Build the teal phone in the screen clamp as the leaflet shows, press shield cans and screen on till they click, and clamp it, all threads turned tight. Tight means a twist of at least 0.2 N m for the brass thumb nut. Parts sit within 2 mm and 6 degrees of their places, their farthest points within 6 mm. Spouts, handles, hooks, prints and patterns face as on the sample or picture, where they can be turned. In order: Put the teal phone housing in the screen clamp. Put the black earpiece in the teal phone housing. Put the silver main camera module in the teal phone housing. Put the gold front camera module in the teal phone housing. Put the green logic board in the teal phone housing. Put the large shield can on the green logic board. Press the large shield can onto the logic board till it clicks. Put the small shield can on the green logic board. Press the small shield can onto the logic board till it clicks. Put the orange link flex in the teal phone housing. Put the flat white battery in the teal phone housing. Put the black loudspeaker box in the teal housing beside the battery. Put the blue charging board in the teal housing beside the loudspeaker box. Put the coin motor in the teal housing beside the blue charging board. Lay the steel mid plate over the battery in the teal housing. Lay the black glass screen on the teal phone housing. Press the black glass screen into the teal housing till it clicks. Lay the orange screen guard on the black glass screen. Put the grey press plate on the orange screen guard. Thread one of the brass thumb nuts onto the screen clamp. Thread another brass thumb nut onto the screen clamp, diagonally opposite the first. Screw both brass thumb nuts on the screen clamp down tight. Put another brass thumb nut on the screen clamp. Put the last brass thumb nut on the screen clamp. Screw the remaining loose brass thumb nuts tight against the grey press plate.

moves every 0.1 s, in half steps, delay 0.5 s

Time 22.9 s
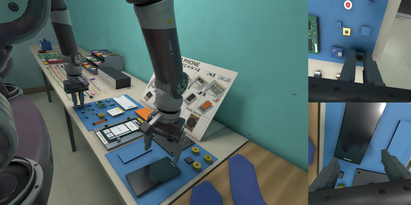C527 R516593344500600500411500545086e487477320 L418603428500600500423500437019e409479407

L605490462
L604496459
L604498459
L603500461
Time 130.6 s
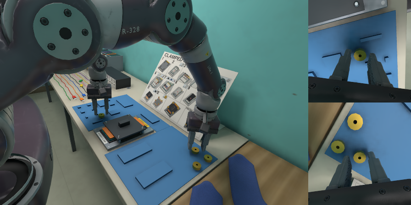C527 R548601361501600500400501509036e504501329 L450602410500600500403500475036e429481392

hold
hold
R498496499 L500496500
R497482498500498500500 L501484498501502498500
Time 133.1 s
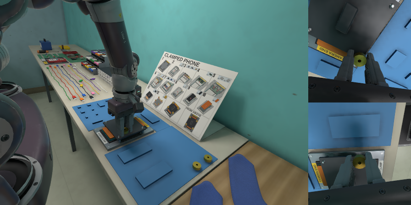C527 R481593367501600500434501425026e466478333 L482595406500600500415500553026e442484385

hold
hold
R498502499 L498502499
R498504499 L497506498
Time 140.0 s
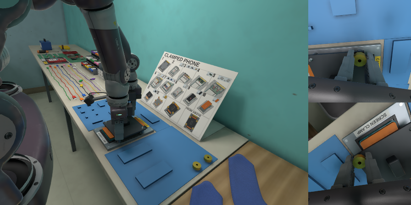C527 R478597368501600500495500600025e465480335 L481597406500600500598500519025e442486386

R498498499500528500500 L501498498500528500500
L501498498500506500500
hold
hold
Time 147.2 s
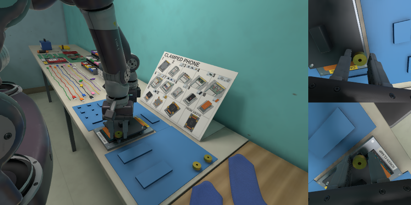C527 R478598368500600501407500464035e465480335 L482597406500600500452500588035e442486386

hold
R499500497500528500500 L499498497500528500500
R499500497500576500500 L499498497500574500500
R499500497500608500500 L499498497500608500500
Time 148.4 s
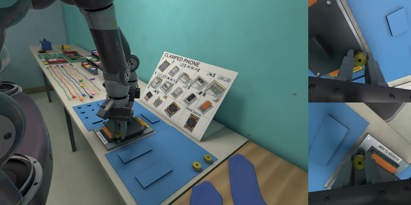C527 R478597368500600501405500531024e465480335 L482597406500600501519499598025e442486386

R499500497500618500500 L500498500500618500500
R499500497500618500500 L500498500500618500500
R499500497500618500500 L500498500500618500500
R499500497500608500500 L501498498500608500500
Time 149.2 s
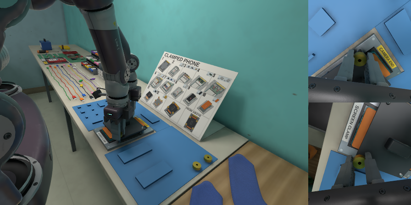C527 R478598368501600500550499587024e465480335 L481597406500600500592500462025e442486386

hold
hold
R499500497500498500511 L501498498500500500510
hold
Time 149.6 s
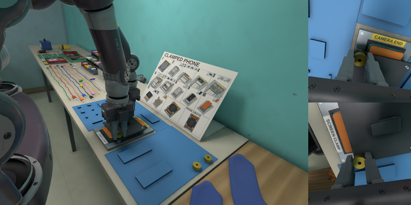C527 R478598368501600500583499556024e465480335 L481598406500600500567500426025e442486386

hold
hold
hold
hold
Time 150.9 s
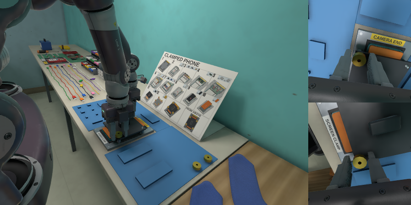C527 R478598367500600500579500562035e465480335 L482597406500600500572500430035e442486386

R498498499500382500500 L498498499500382500500
R499498497500382500500 L498498499500382500500
R499498497500382500500 L498498499500382500500
R498500499500380500500 L499498497500382500500
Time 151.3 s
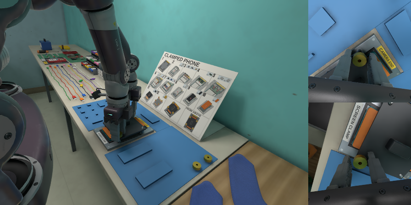C527 R478598367501600500506500600035e465480335 L482598406500600500600500507035e442486386

R498500499500380500500 L499498497500382500500
R498498499500382500500 L498498499500382500500
R499498497500382500500 L498498499500382500500
R499498497500384500500 L498498499500386500500
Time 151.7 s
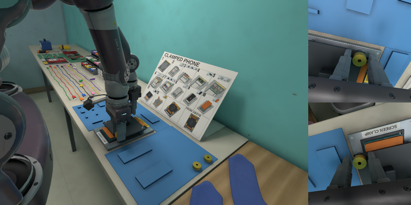C527 R478598367501600500427500568035e465480335 L482598406501600500558500582035e442486386

R498498499500400500500 L501498498500402500500
R500498500500424500465 L501498498500424500465
R500500500500458500500 L498498499500458500500
R499500497501486498500 L498498499500486500500
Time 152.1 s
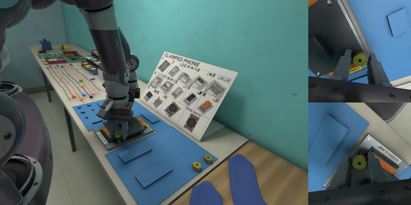C527 R478598368500600501401500486035e465480335 L482598406500600500474500596035e442486386

hold
R499500497500508500500 L499498497500508500500
R499498497500550500500 L499498497500550500500
R499498497500594500500 L499498497498594499500
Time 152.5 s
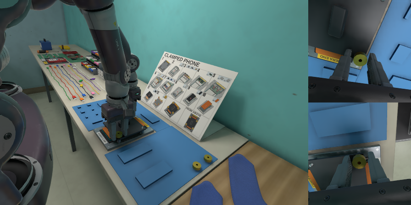C527 R478598368500600500431500428025e466480335 L481597406500600501420500560026e442486386

R499500497500614500500 L499498497500612500500
R499500497500618500500 L499498497500616500500
R499500497500620500500 L499500497500618500500
R499500497500620500500 L499500497500618500500
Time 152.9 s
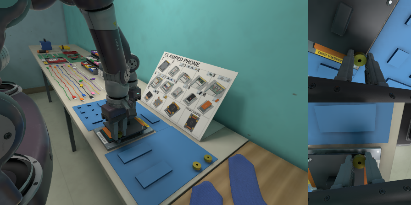C527 R478598368500600501428501431025e465480335 L482597406500600501423500564026e442486386

R499500497500618500500 L499500497500618500500
R498500496500618500500 L499500497500616500500
R498500496500620500500 L501500498500618500500
R498500496500620500500 L501498498500618500500
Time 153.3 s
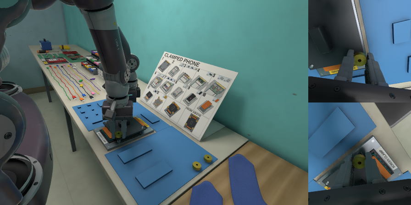C527 R478598368501600501400501497025e465480335 L482597406500600500485500599026e442486386

R498500499500618500500 L501498498500618500500
R498500499500618500500 L501500498500618500500
R499498497502618501500 L501500498500618500500
R499498497502616501500 L501500498500614500500
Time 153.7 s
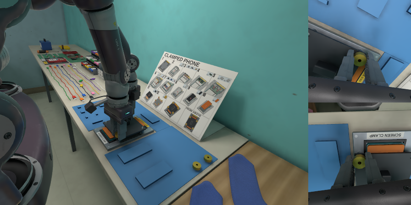C527 R478598368501600500444500583025e465480335 L482598406500600500574500567026e442486386

R499498497500600500500 L501500498500598500500
R499498497500576500500 L501498498500574500500
R499498497500542500500 L501498498500542500500
R499498497500514500500
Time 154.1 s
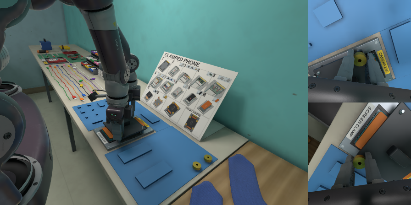C527 R478598368501600500518500598024e465480335 L481598406500600500600500496026e442486386

L501498498500502500500
hold
hold
R499498497500500500511 L501498498500498500510
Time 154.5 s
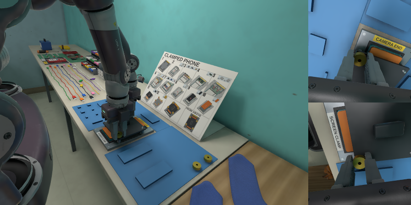C527 R478598368500600500581500558024e465480335 L481598406500600500570500428026e442486386

L501498498500498500509
hold
hold
R498498499501474498500 L498498499500474500500
R498500499500426500500 L498498499500428500500
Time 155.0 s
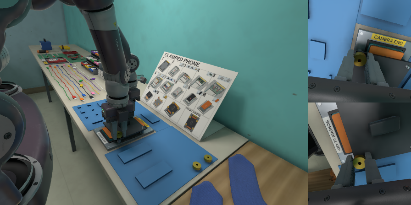C527 R478598368500600500583500556024e465480335 L481598406500600500567500426026e442486386

R498500499500392500500 L498498499500394500500
R498498499500382500500 L498500499500384500500
R499498497500382500500 L498500499502384501500
R499498497500382500500 L499498497502384501500
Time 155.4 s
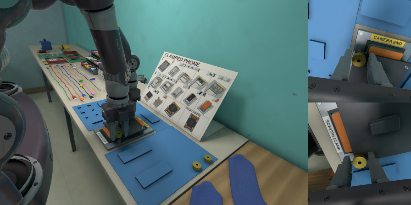C527 R478598367500600500582500558035e465480335 L482598406500600500569500428035e442486386

R498498499500382500500 L499498497500384500500
R498498499500382500500 L498498499500384500500
R500500500500382500500 L498498499500384500500
R501500498500380500500 L498498499500382500500
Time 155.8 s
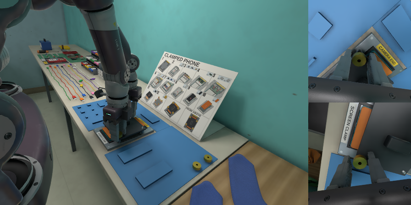C527 R478598368501600500517500599035e465480335 L482598406500600500600500496035e442486386

R499498497500380500500 L498498499500382500500
R498498499500382500500 L499498497500384500500
R498498499500382500500 L499498497500384500500
R498498499500382500500 L500498500500384500500
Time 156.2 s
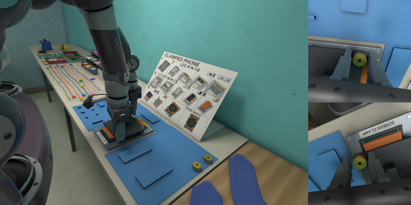C527 R478598367500600500435500576035e465480335 L482598406500600500567500574035e442486386

R499498497500390500500 L500498500500392500500
R499498497501404498500 L498498499500406500500
R498498499501434498465 L499498497500434500465
R498498499500470500500 L499498497500470500500
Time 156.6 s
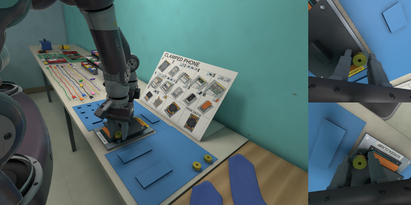C527 R478598368500600500400500496035e465480335 L482598406500600500486500599035e442486386

R500500500500492500500
R499500497 L499498497500500500500
R499500497500528500500 L499498497500526500500
R499500497500576500500 L499498497500572500500
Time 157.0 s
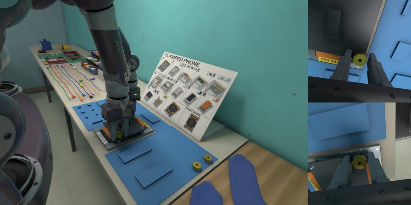C527 R478598367500600501430501428035e465480335 L482598406500600500422500563035e442486386

R499500497500606500500 L499498497500604500500
R499500497500618500500 L499498497500616500500
R499500497500618500500 L499498497500616500500
R499500497500618500500 L499498497500616500500
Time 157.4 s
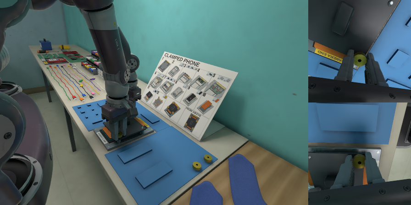C527 R478598368500600501434501425025e465480335 L481598406500600500419500559026e442486386

R498500496500618500500 L499498497500616500500
R498500496500620500500 L499498497500616500500
R498500496500618500500 L501498498500614500500
R498500496500620500500 L501498498500616500500
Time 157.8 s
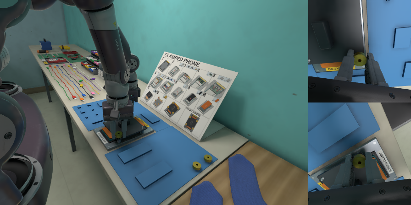C527 R478598368501600500402501482025e465480335 L482598406500600500472500596026e442486386

R498500496500620500500 L501498498500616500500
R497500498500618500500 L501498498500616500500
R497500498500618500500 L501498498500616500500
R497500498502618501500 L501498498500616500500
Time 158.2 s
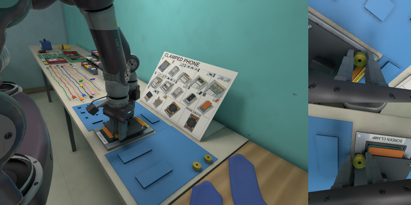C527 R478598368501600500432500573025e465480335 L482598406500600500563500577026e442486386

R497500498502610501500 L501498498500608500500
R497500498500596500500 L501498498500594500500
R498500499500568500500 L501498498500566500500
R498500499500532500500 L501498498500530500500
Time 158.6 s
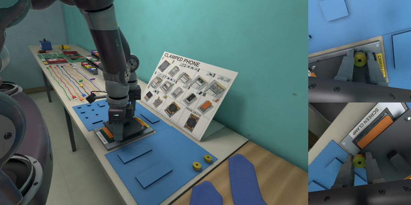C527 R478598368501600500514500599025e465480335 L481598406500600500600500502026e442486386

hold
hold
R498500499500500500510 L501498498500500500510
L501498498500500500509
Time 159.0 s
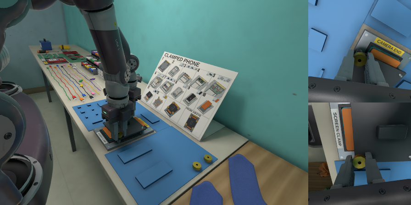C527 R478598367501600500578499562025e465480335 L481598406500600500574500433026e442486386

hold
R498498499 L498500499500498500500
R498498499502490501500 L498498499500490500500
R498498499500450500500 L498498499500452500500
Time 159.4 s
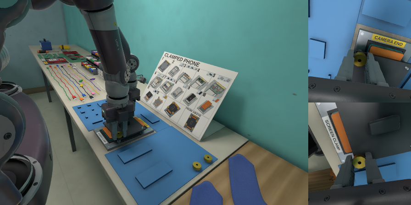C527 R478598367501600500583499556025e465480335 L481598406500600500569500428026e442486386

R498498499500406500500 L498498499500410500500
R498498499500386500500 L498498499500388500500
R501498498500382500500 L499498497500384500500
R499498497500380500500 L499498497500384500500
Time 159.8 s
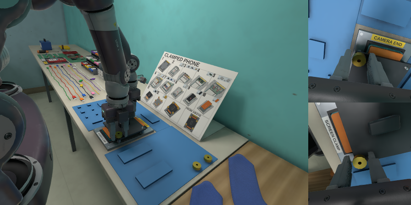C527 R478598367500600500583500556035e465480335 L482598406500600500570500428035e442486386

R498498499500382500500 L498498499500384500500
R498498499500382500500 L498498499500384500500
R498498499500380500500 L498498499500384500500
R499498497500380500500 L499498497500386500500
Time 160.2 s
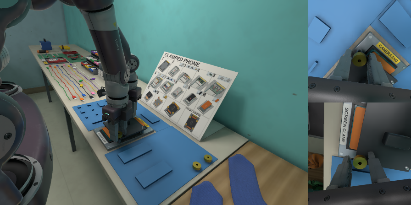C527 R478598368500600500528500596035e465480335 L482598406500600500599500487035e442486386

R501498498500382500500 L499498497500386500500
R500500500500382500500 L498500499500384500500
R498500499500382500500 L500500500500384500500
R498498499500382500500 L500498500500384500500
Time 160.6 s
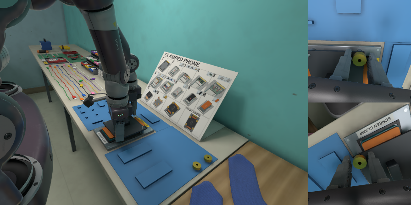C527 R478598367500600500443500582035e465480335 L482598406501600500574500567035e442486386

R498498499500384500500 L498496499500388500500
R499498497500400500500 L498498499500404500500
R499498497501422498465 L499498497500424500465
R498498499501456498500 L499498497500456500500
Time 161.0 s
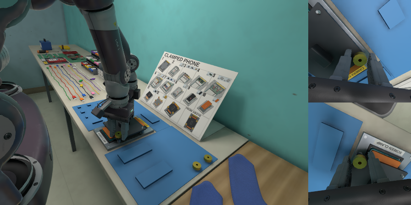C527 R478598368500600500400500508035e465480335 L482598406500600500497500600035e442486386

hold
R498498499500498500500
R498498499500508500500 L499498497498508499500
R498498499500550500500 L499498497498548499500
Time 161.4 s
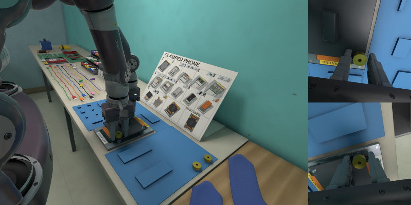C527 R478598367500600500424500434035e465480335 L482598406500600501428500570032e442486386

R498498499500594500500 L499498497500592500500
R498498499500616500500 L499498497500614500500
R498498499500618500500 L499498497500616500500
R498498499500618500500 L499498497500616500500
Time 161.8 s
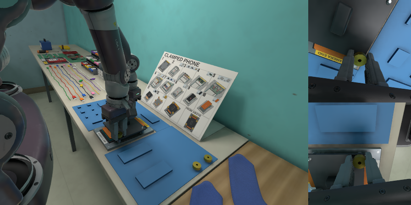C527 R478598368501600501434501425026e465480335 L482598406500600501420500560025e442486386

R498498499500618500500 L499498497500614500500
R498498499500620500500 L499498497500616500500
R498498499500620500500 L499498497500616500500
R498498499500618500500 L499498497500614500500
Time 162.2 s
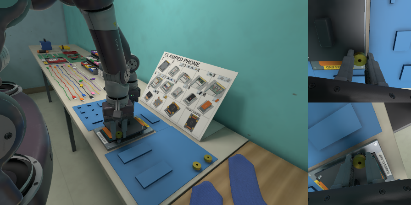C527 R478598368501600500401501485026e465480335 L482598406500600500475500597025e442486386

R498498499500618500500 L499498497500616500500
R498498499500620500500 L501498498500616500500
R499498497500620500500 L501498498500616500500
R499498497500618500500 L501498498500614500500
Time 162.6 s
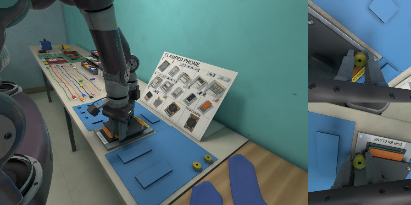C527 R478598368501600500426500567026e465480335 L482598406500600501557499582025e442486386

R499498497500616500500 L501498498500612500500
R498498499500600500500 L501498498500598500500
R498498499501578498500 L501498498500576500500
R498498499501544498500 L501498498500542500500
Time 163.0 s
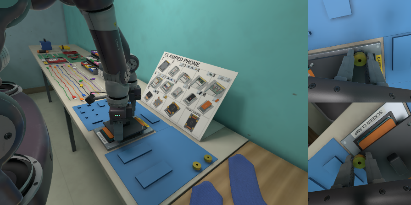C527 R478598368500600500506500600026e465480335 L481598406500600500600500510025e442486386

R499498497500516500500
L501498498500502500500
hold
hold
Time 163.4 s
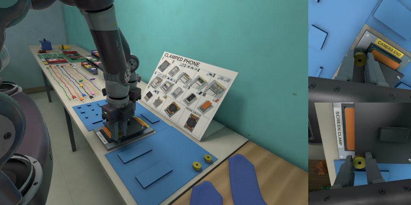C527 R478598368500600500575500566026e465480335 L481598406500600500578500438025e442486386

R499498497500500500510 L501498498500500500510
R499498497500500500509
hold
R498498499
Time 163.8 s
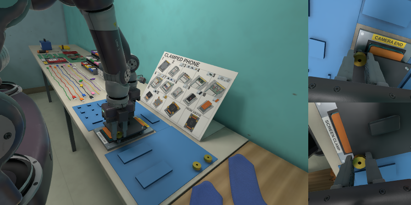C527 R478598368500600500583500556026e465480335 L481598406500600500570500428025e442486386

R498498499500472500500 L498498499501472498500
R498498499500426500500 L498498499501426498500
R498500499500394500500 L498498499500396500500
R498500499500382500500 L498498499500386500500
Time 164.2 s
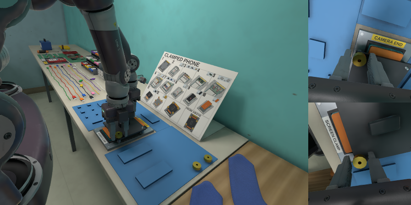C527 R478598367500600500583500556035e465480335 L482598406500600500569500428035e442487386

R498498499500382500500 L498498499500384500500
R498498499500382500500 L499498497500384500500
R499498497500380500500 L499498497500384500500
R499498497500380500500 L498498499500384500500
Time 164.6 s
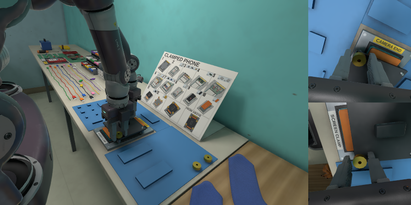C527 R478598367500600500558500581035e465480335 L482598406501600500590499457035e442486386

R500498500500382500500 L498498499499384502500
R500498500500382500500 L498498499499384502500
R498498499500382500500 L500498500500384500500
R499498497500382500500 L498498499500384500500
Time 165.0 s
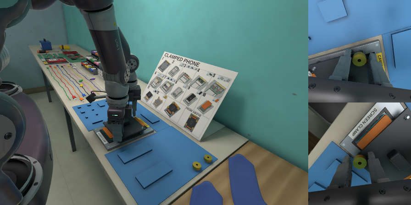C527 R478598368501600500473500596035e465480335 L482598406501600500591499541035e442486386

R499498497500380500500 L499498497500384500500
R498498499500382500500 L499498497500386500500
R498500499500396500500 L498498499500398500500
R498500499500420500500 L498498499500422500500
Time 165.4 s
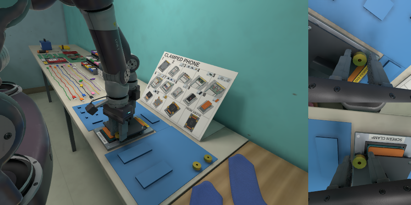C527 R478598368501600500408500540035e465480335 L482598406500600500528500596035e442486386

R499498497500450500465 L498498499500452500465
R499498497500478500500 L499498497500480500500
hold
hold
